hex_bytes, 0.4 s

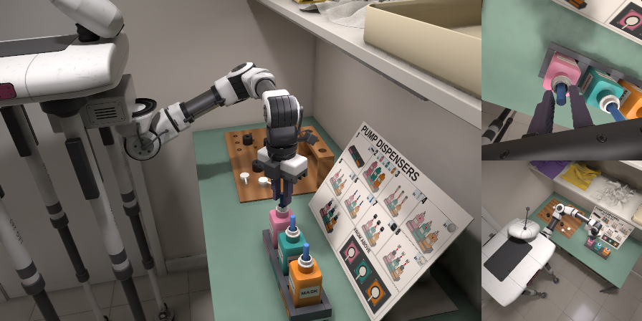R 66 529 697, 0 100 0, 71 0 -70, 22. Base. Camera 703, -3 52 86, 100 6 0

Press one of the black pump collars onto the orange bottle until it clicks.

872770654800800800CD4800800800
